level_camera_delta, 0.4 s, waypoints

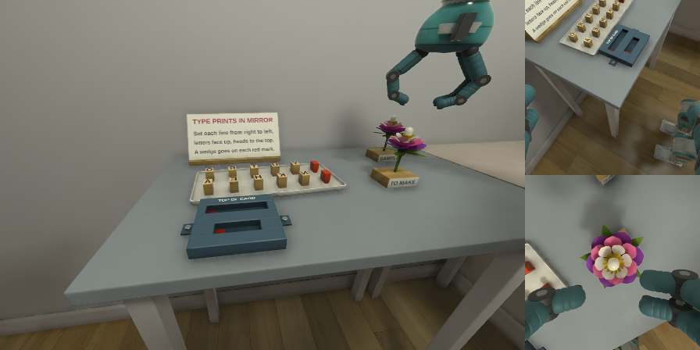R 301 40 384, 1 99 14, 91 5 -40, 41, tips 0 -30 131, 12 29 131, -12 28 131. L -299 -32 84, 57 67 47, 58 7 -81, 126, tips 0 75 145, 12 -74 147, -12 -74 147. Base. Head -17 26. Camera 209, 0 44 90, 100 0 0

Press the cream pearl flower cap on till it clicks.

R498450472550500495504t500499499i500502500m500502500 L500500500
